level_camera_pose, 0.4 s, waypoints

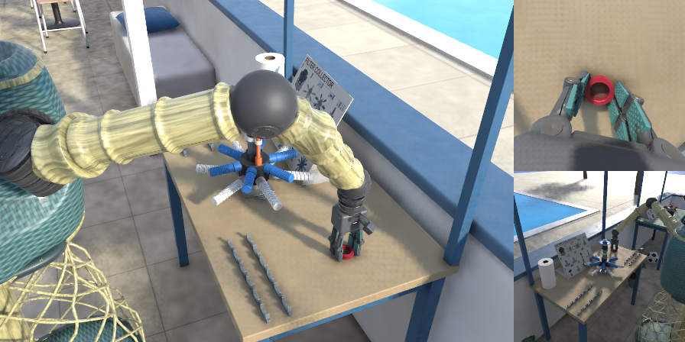R 230 956 996, 0 100 0, -93 0 -37, 44. Base. Camera 1775, -1 57 82, 100 2 0
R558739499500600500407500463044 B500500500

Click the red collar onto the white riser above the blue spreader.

R556728501500600500407500464035
